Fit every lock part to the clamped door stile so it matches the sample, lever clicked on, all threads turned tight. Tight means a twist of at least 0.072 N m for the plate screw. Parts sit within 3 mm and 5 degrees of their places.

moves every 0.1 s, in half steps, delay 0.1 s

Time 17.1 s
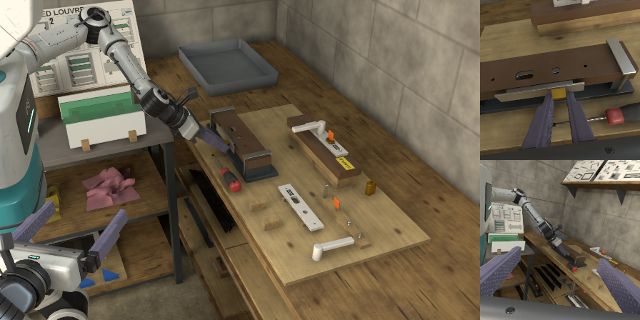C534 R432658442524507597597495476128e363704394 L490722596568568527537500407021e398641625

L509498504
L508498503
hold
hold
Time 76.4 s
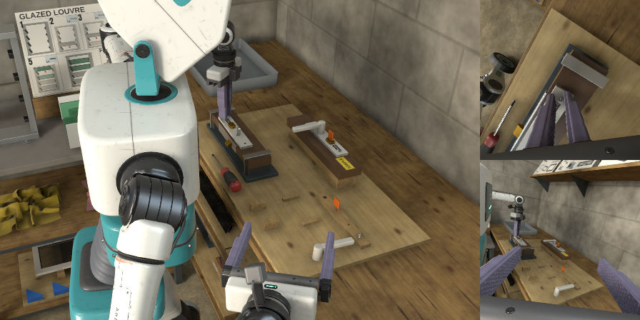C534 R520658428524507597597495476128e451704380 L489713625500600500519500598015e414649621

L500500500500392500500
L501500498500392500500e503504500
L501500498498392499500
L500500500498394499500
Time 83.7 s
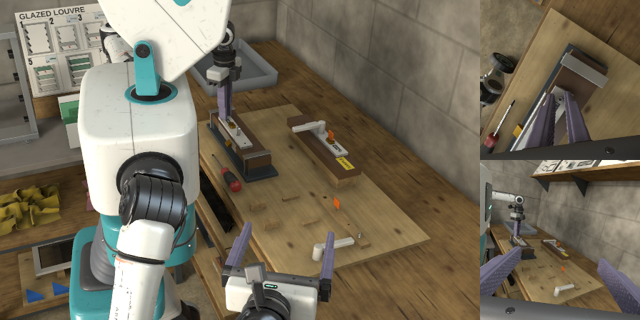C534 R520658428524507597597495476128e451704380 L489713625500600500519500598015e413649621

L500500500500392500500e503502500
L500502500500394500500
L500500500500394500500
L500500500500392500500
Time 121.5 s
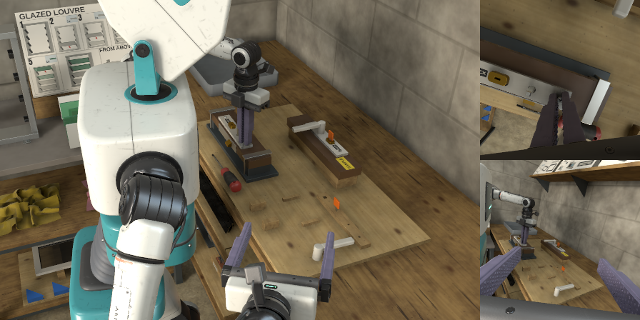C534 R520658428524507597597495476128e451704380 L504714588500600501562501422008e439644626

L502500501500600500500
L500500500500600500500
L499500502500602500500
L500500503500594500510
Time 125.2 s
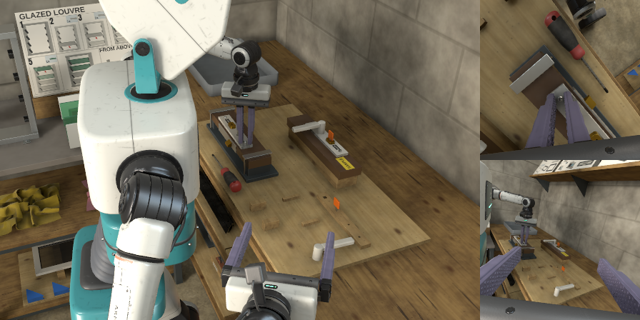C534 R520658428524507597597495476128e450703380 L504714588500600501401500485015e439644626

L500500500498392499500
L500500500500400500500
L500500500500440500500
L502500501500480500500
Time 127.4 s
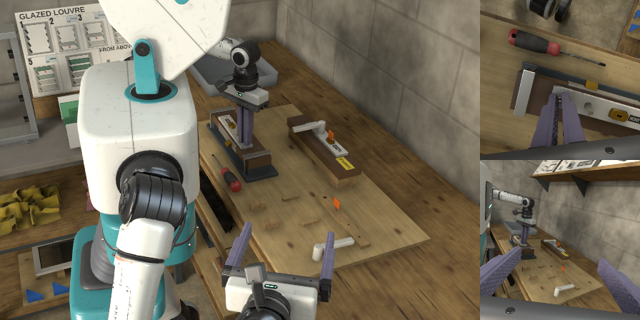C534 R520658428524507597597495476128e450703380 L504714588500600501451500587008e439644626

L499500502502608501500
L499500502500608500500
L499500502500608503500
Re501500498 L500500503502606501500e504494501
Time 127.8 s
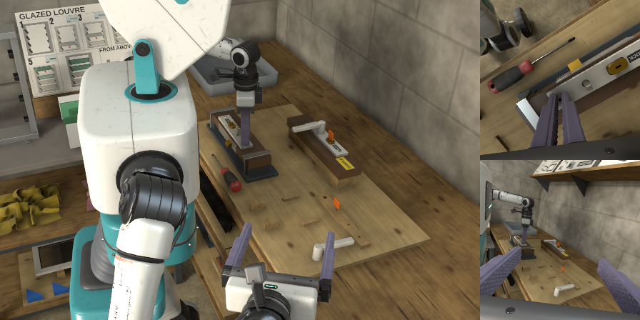C534 R520658428524507597597495476128e450703380 L504714588500600500532500595008e439645626

L500500503502606501500
L500500503500608500500
L500500503500608500500
L500500503502608501500
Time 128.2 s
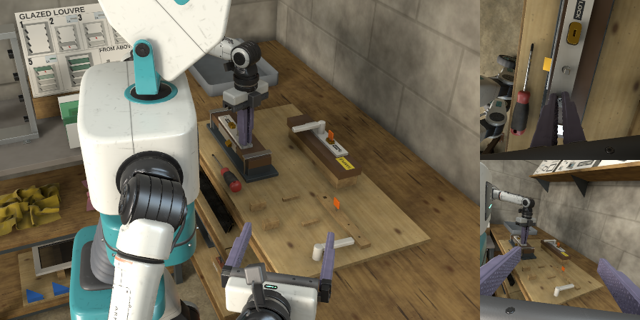C534 R520658428524507597597495476128e450703380 L504714588500600500587500550008e439644626

L500500503502608501500
L500500503500606500500
L500500503500606500500
L500500503501608498500
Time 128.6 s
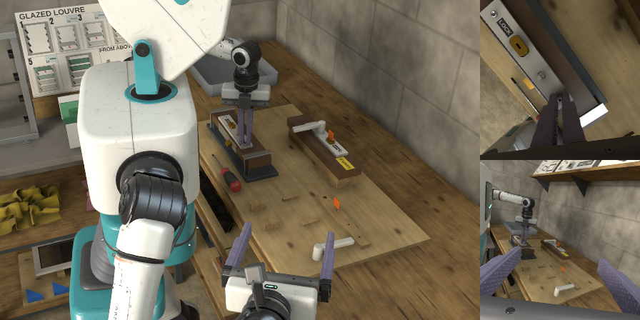C534 R520658428524507597597495476128e450703380 L504714588499600500592500461008e439644626

L500500503501608498500
Re501500498 L500500503502608501500e500492500
L500500503502608501500
L502500501500606500500
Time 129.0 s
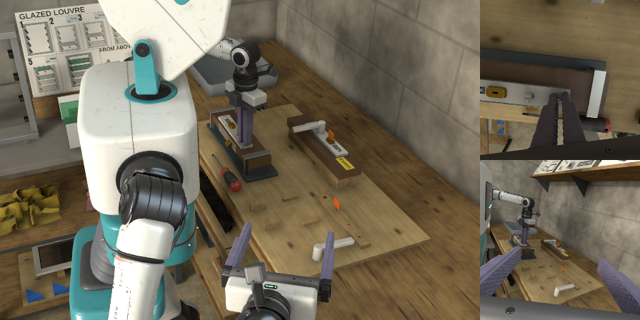C534 R520658428524507597597495476128e450703380 L504714588500600500542500409008e439644626

L502500501500606500500
L502500501500600500510
L502500501500562500507
hold
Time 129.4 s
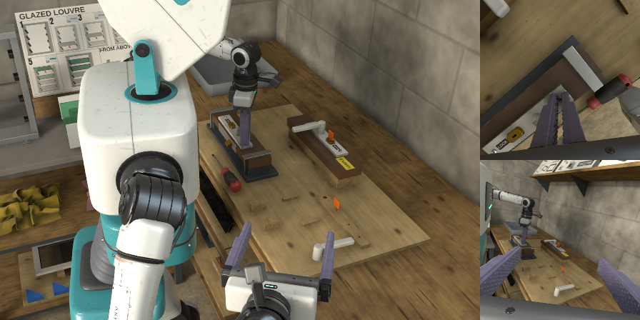C534 R520658428524507597597495476128e450703380 L504714588500600500466500406008e439644626

L502498501500504500500
hold
hold
hold
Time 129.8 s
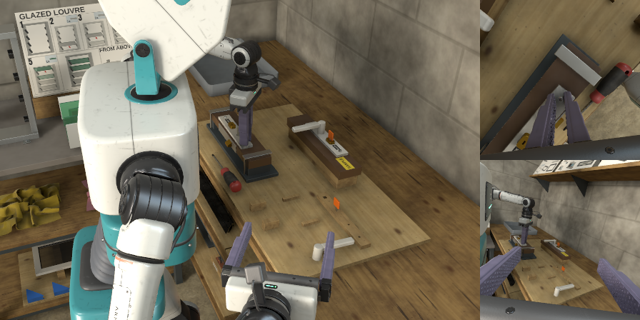C534 R520658428524507597597495476128e450703380 L504713588500600500465500406015e439644626

hold
L500502500501452498500
L500502500501406498500
L500500500500394500500
L500500500500394500500
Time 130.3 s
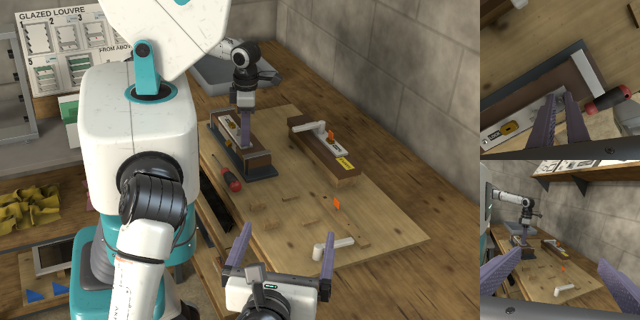C534 R520658428524507597597495476128e450703380 L504714588500600501520501402015e439644626

L500500500500392500500
L498500499500392500500
Re498500499 L500500500501392498500e497494500
L500500500501392498500
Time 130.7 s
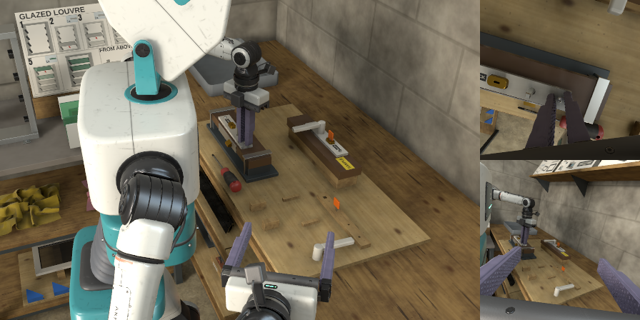C534 R520658428524507597597495476128e450703380 L504714588500600501586501448015e439644626

L500498500498392499500
L500500500498392499500
L500500500500392500500
L500500500500394500500
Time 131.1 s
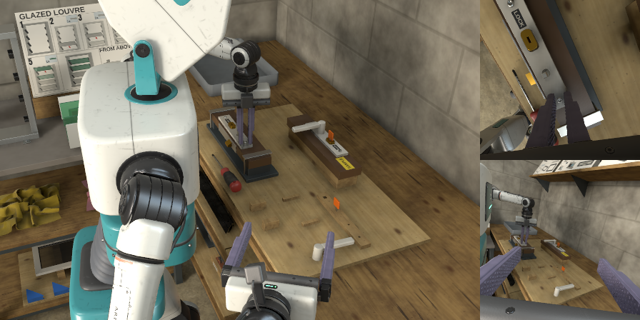C534 R520658428524507597597495476128e450703380 L504714588500600500596500529015e439644626

L500500500500394500500
L500502500500392500500
L500500500500392500500
L500500500500392500500e498494499
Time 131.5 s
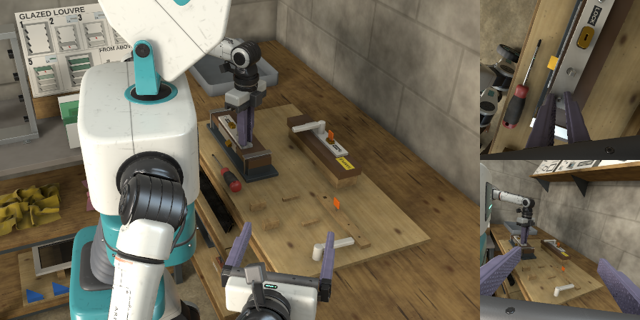C534 R520658428524507597597495476128e450703380 L504714588500600501534500594015e439645626

L500500500500392500500
L500500500501392498500
L500500500501392498500
L500500500498392499500
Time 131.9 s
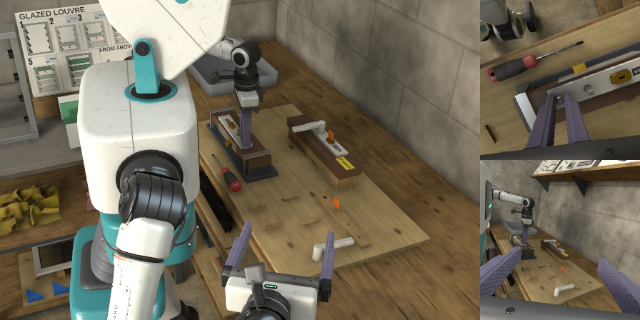C534 R520658428524507597597495476128e450703380 L504714588500600501454499589015e439644626

L500500500498394499500
L500500500500394500500
L500500500500392500500
L500500500500392500500
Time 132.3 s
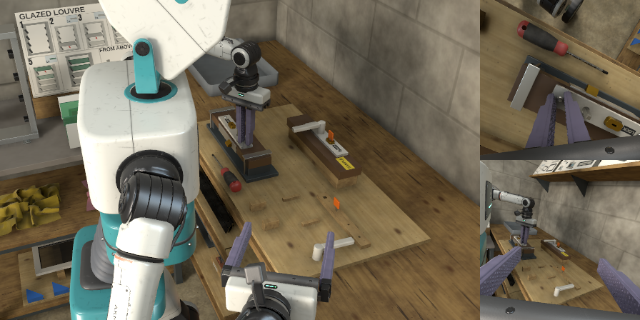C534 R520658428524507597597495476128e450703380 L504714588500600501407500536015e439644626

L500500500500392500500
Re501500498 L500500500500392497500e497494500
L500500500500392497500
L500498500500400500500
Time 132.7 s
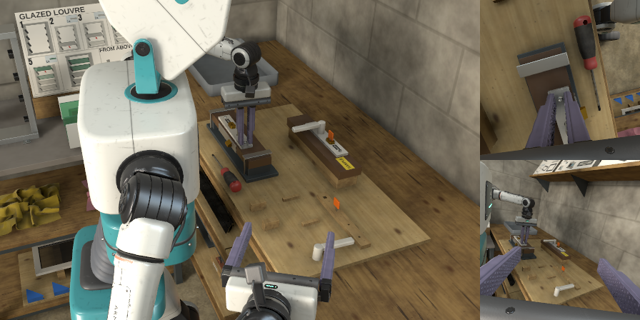C534 R520658428524507597597495476128e450703380 L504713588500600501411501455015e439644626

L500502500500438500500
hold
L500500500500498500500
L500500500500500500485
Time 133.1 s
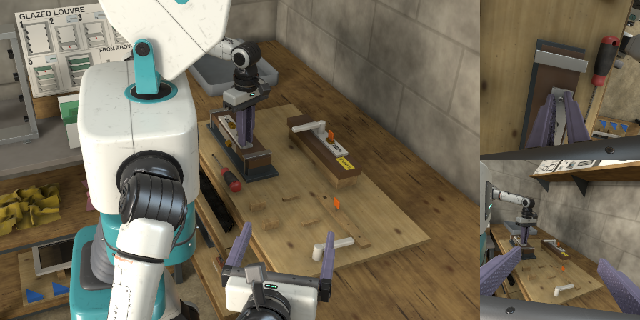C534 R520658428524507597597495476128e450703380 L504714588500600501426501432015e439644626

L500500500
hold
hold
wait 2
L502500501500508500500
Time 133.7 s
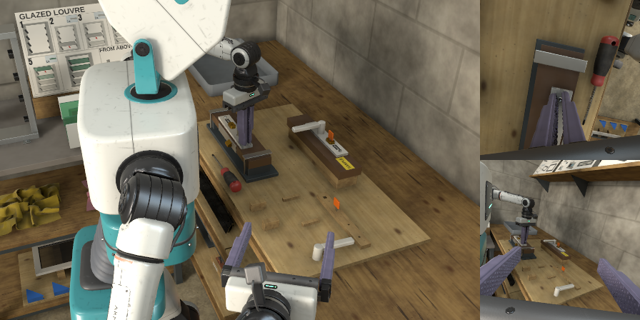C534 R520658428524507597597495476128e450703380 L504714588500600501426500432008e439644626

L502500501500546500500
L502500501500586500500
L502500501500604500500
L502500501500608500500
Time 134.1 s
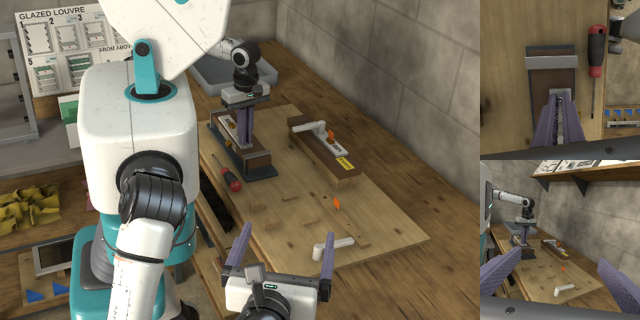C534 R520658428524507597597495476128e450703380 L504714588500600500402500481008e439644626

L502500501500608500500
L502500501502608501500
L500500500502608501500
Re501500498 L500500500500608500500e500494500
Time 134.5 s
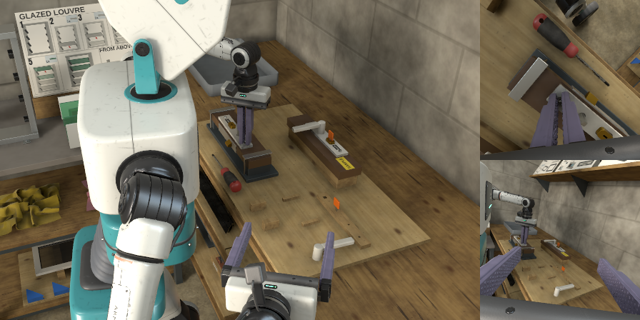C534 R520658428524507597597495476128e450703380 L504714588500600501414500551008e439645626

L500500500500608500500
L500500500500608500500
L500500500502606501500
L499500502502606501500
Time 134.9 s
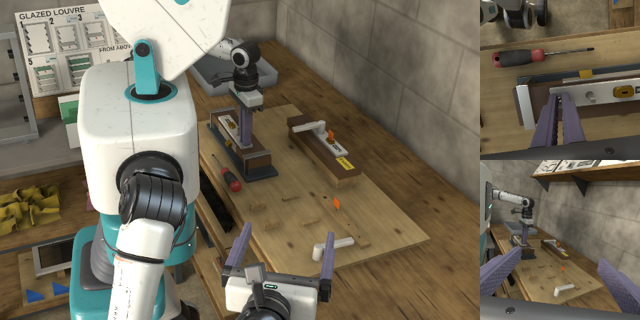C534 R520658428524507597597495476128e450703380 L504714588500600501490499599008e439644626

L500500503502608501500
L500500503502608501500
L500500503502608501500
L500500503500608500500
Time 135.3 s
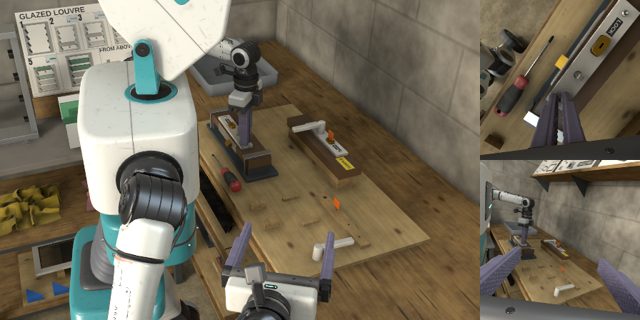C534 R520658428524507597597495476128e450703380 L504714588500600501567499575008e439644626

L500500503500606500500
Re501500498 L500500503502606501500e503494500
L500500503502608501500
L500500503502608501500
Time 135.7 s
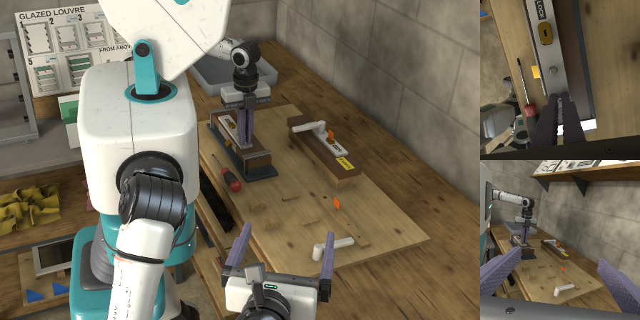C534 R520658428524507597597495476128e450703380 L504714588500600500600500501008e439644626

L500500503500606500500
L500500503500608500500
L500500503502608501500
L500500503502606501500
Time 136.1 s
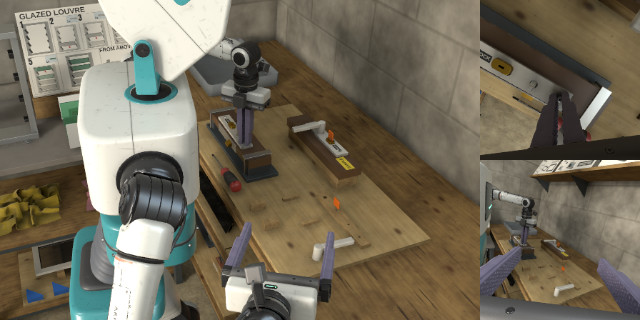C534 R520658428524507597597495476128e450703380 L504714588500600500568500427008e439644626

L502500501500606500500
L502500501500608500500
Re498500499 L502500501500608500500e500494500
L502500501500600500510
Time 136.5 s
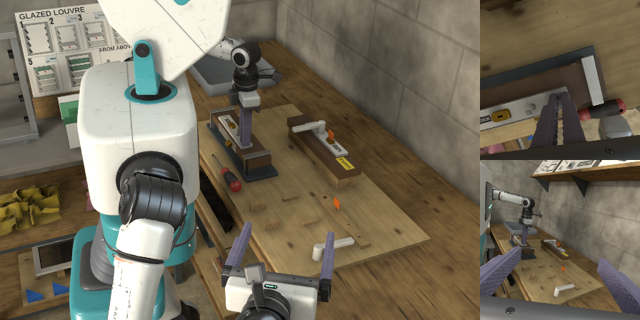C534 R520658428524507597597495476128e450703379 L504714588500600500503500400008e439644626

L502500501500562500507
hold
L502498501501502498500
hold
